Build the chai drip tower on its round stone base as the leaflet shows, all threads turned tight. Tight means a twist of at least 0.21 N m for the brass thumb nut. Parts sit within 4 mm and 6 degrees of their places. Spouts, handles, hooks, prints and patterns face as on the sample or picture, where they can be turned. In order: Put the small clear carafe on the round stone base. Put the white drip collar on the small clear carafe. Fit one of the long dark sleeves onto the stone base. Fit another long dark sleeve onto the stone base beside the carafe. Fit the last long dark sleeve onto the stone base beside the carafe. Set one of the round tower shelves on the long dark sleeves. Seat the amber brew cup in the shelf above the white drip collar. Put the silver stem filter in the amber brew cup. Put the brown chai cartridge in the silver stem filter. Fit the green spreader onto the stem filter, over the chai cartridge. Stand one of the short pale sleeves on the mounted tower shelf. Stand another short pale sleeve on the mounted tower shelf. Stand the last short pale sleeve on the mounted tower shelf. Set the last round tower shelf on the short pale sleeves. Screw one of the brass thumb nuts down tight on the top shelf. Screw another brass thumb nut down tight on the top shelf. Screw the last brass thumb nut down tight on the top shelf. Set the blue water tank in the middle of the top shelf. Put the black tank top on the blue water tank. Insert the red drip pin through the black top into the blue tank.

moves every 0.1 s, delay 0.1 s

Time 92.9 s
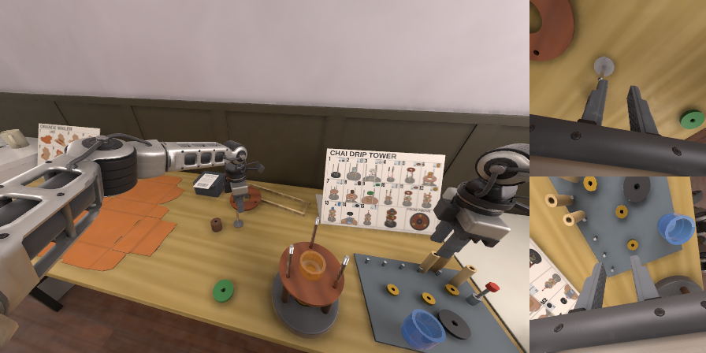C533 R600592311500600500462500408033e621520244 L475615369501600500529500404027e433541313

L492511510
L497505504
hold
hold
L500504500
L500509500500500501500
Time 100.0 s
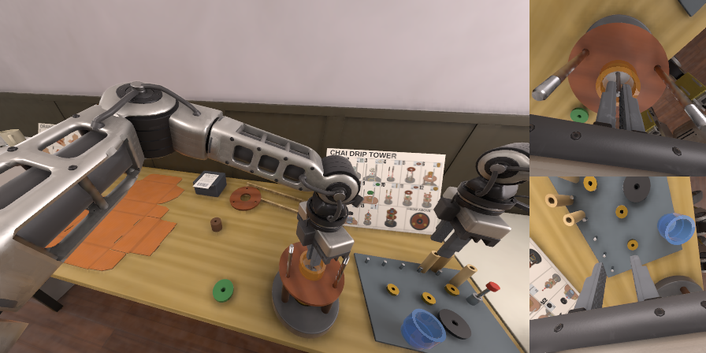C533 R600592311500600500462500408033e621520244 L526595305500600501529501404006e457520312

hold
hold
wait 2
L500494500
L500487500
L500478500
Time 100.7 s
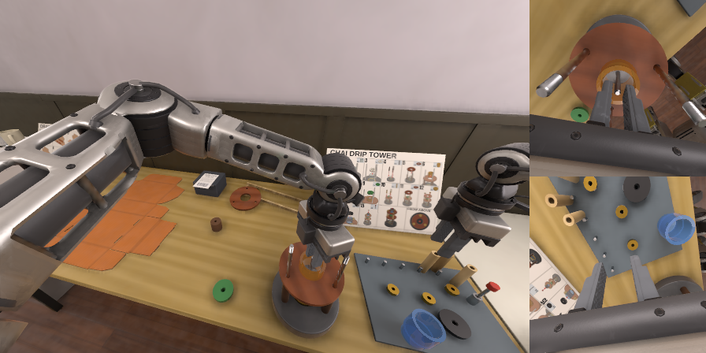C533 R600592311500600500462500408033e621520244 L526594305500600501529501404015e457519311

L499474501
L496480503
L491490507
L481500515
L472508523500500500509
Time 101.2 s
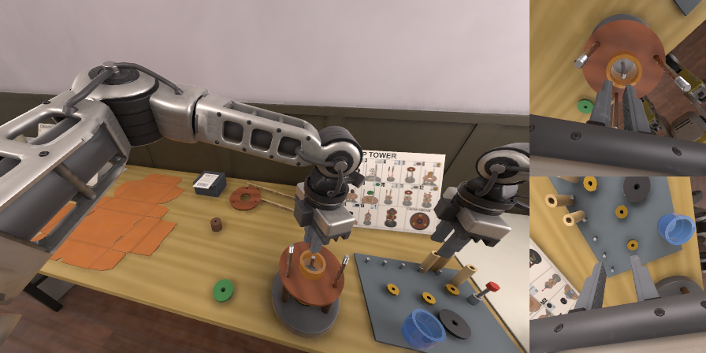C533 R600592311500600500462500408033e621520244 L523584308500600501529501404015e454515311

L465515529
L461518532500500500513
L460520533
L460521533500500500506e467510498
L460522533500500500500
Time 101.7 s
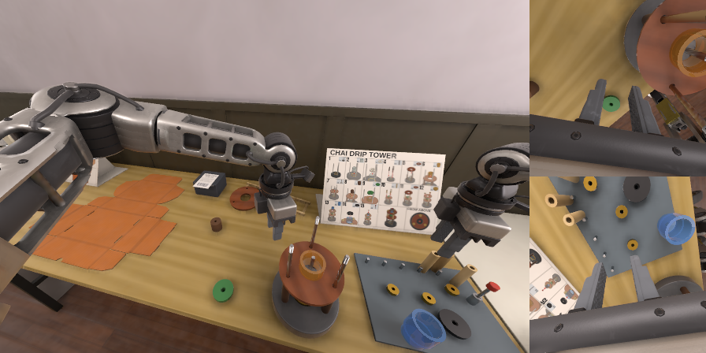C533 R600592311500600500462500408033e621520244 L503593324500600501529501404036e436520312

L461522533500500500505
L461522533
L461522532500500500509
L462521531
L463521531500500500508
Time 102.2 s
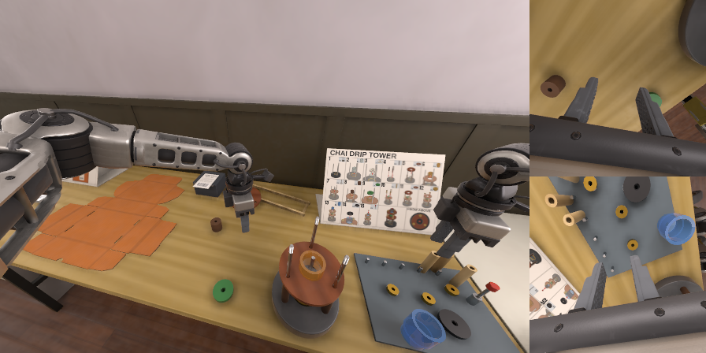C533 R600592311500600500462500408033e621520244 L481606342500600500529500404050e421528310

L464521530
L466520528
L468519526
L470519525e500511501
L473519523e503509501
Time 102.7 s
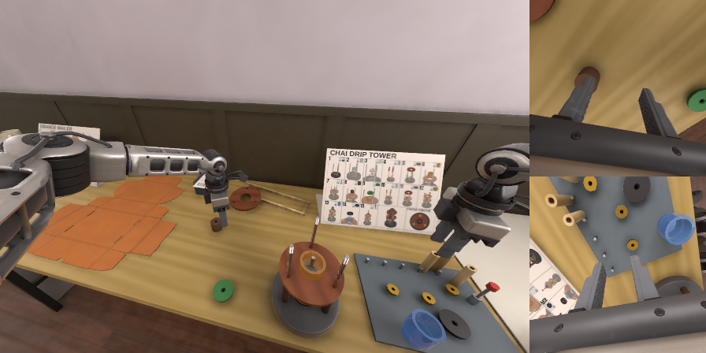C533 R600592311500600500462500408033e621520244 L462617358501600500529500404058e416536308

L477518520e505511502
L483515514e504512502
L491511508
L497505503
hold
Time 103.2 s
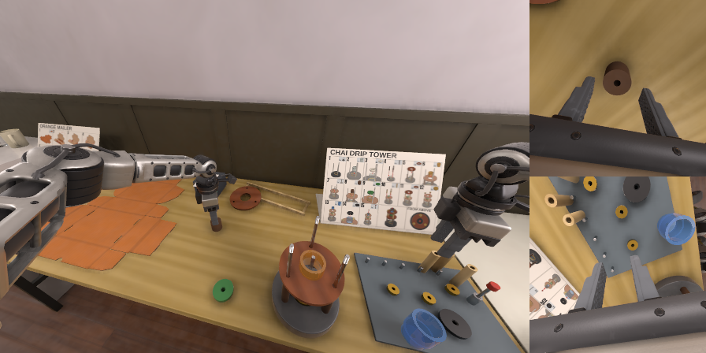C533 R600592311500600500462500408033e621520244 L452625366500600500529500404058e418541309

L499500500
hold
hold
L501503500
L501507500
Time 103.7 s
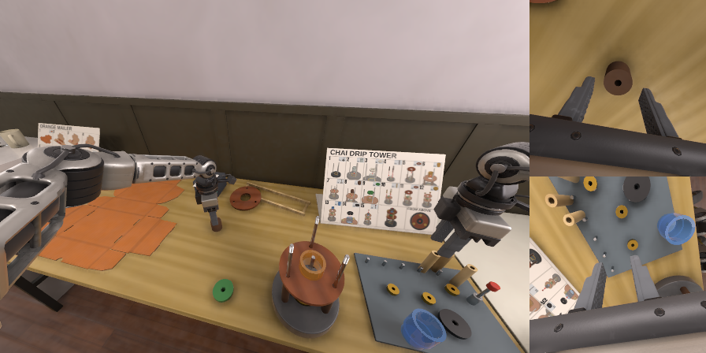C533 R600592311500600500462500408033e621520244 L452625366500600500529500404058e418541309

L500510500500499500500
L500512500
L500511500
L500507500
L500503500
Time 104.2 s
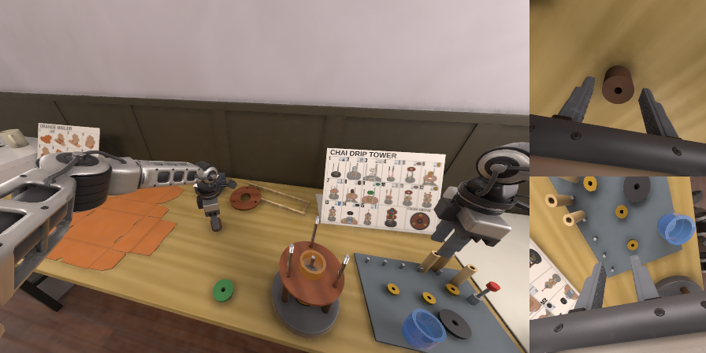C533 R600592311500600500462500408033e621520244 L452630366500600500530500405058e419544309

hold
hold
L500500500500500501477
hold
L500500500500500500500
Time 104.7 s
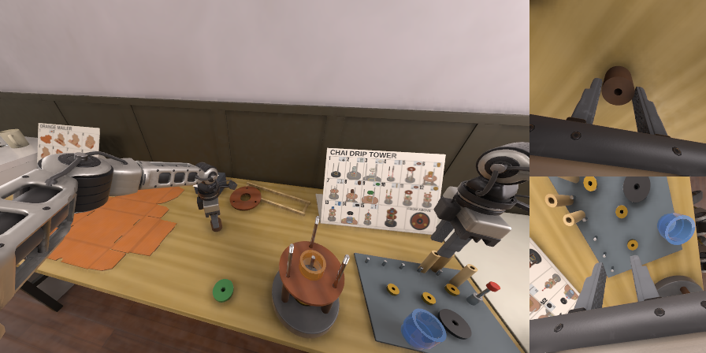C533 R600592311500600500462500408033e621520244 L452631366500600500530500405038e420545309

hold
hold
hold
L500495500
L501489499
L505483496
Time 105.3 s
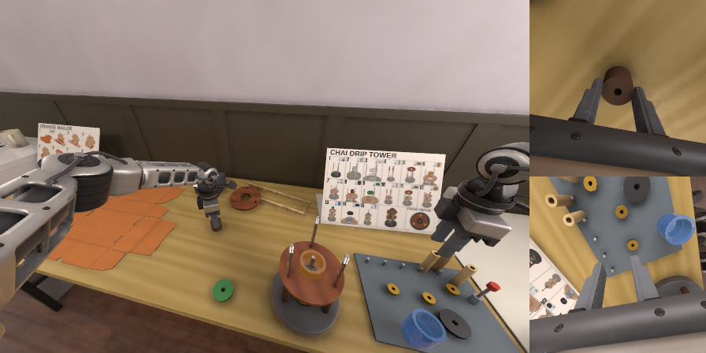C533 R600592311500600500462500408033e621520244 L452630366500600500530500405038e419544309

L510480492
L518475485
L526470479
L530468475
L532469473
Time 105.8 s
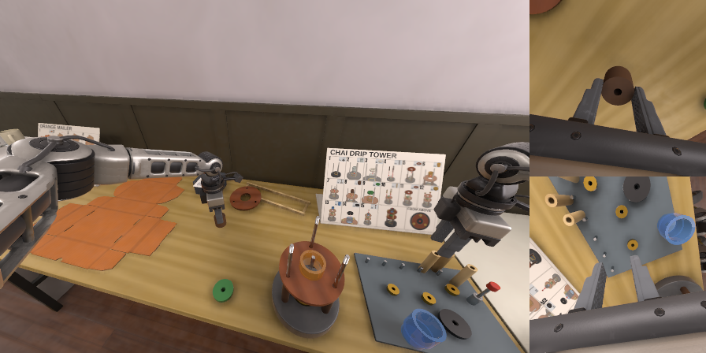C533 R600592311500600500462500408033e621520244 L460618360500600501530501405038e416536308

L534470472
L535470472e509481502
L534470472e511480502
L534470471e513481502
L534471471e515483502
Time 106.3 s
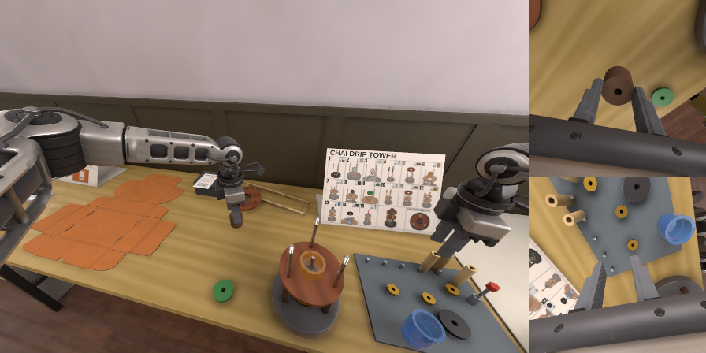C533 R600592311500600500462500408033e621520244 L479601344500600501530501405038e419526309

L534471472e518483502
L535470472
L535470472
L534471472
L533473473
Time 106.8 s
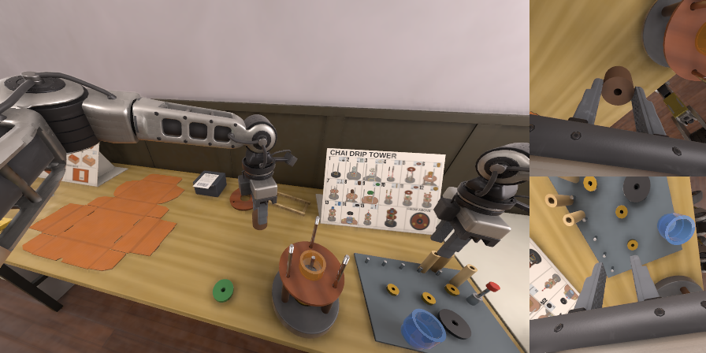C533 R600592311500600500462500408033e621520244 L498584329500600501530501405038e429516310

L531474474
L530475475499501500500
L529477476
L528479478
L526481479e523486494
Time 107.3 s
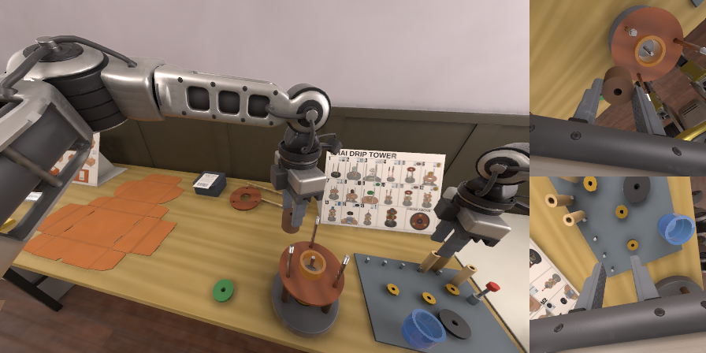C533 R600592311500600500462500408033e621520244 L515570314499600500529500404038e444509309

L523485481
L516492486
L510498492
hold
L501500499
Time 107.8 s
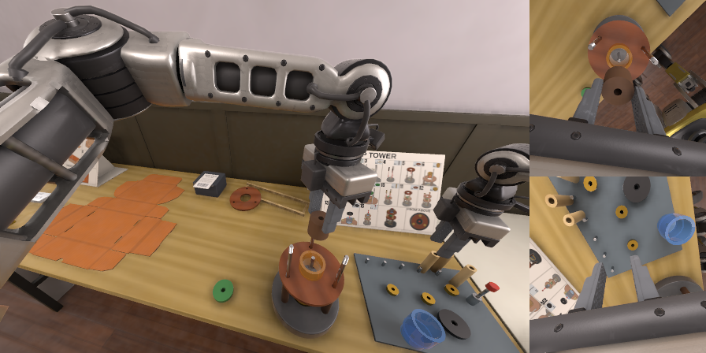C533 R600592311500600500462500408033e621520245 L526564305499600500529500404038e454504306

hold
hold
L500505501501500500500
L500511501
L500521500501500500500
L500530500
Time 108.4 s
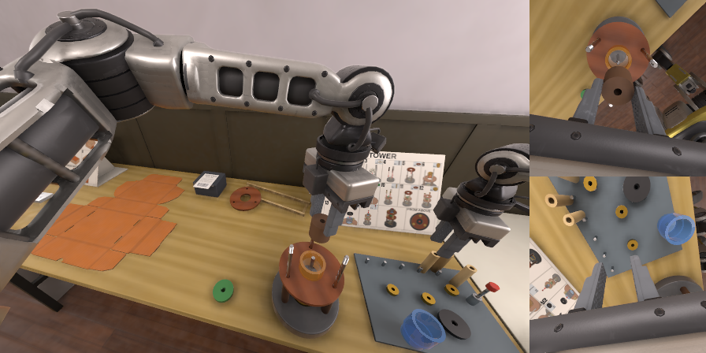C533 R600592311500600500462500408033e621520245 L526566305500600501529501404038e454505307

L500533501
L500530501
L500522500
L500515499
L500511500
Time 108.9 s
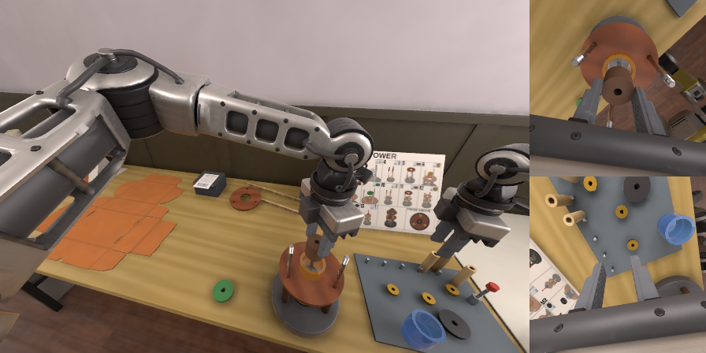C533 R600592311500600500462500408033e621520244 L526582306500600501529501404038e456512309

L500511500
L500516500
L500521500
L501520500
L500515500
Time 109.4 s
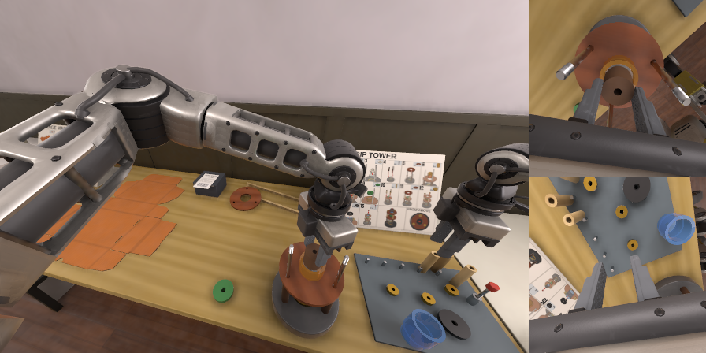C533 R600592311500600500462500408033e621520245 L526590306500600501529501404038e457516311

L500511500
L500507500
L500503500
L500501500
hold
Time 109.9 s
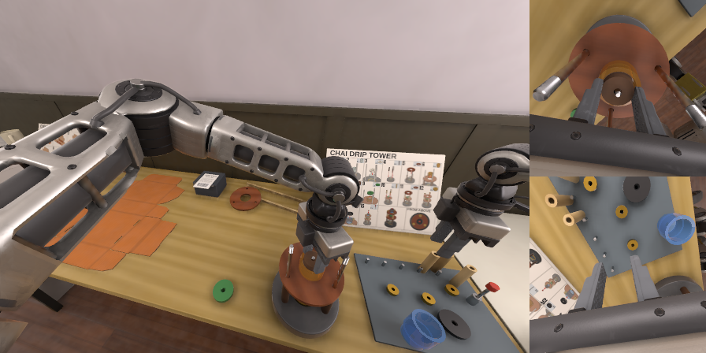C533 R600592311500600500462500408033e621520244 L526596306500600501529501404038e458519311

hold
L500500500500500500510
L500500500500500500509
hold
hold
